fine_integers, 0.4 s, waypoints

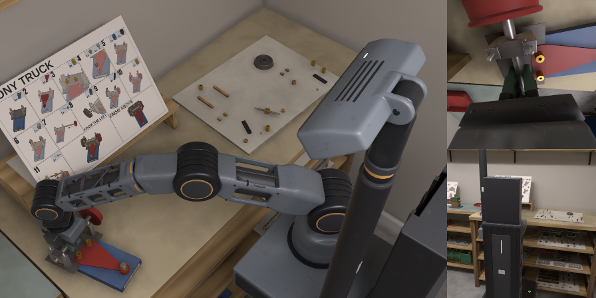R 532 395 56, 2 -5 -100, -97 -24 -1, 12. Base. Camera -187 674 1186, 42 -50 -76, -77 -64 0
53158,39462,5556,24499,-19202,688,1172,0,0,0

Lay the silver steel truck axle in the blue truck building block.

52787,40644,5540,24453,-19182,751,0,0,0,2
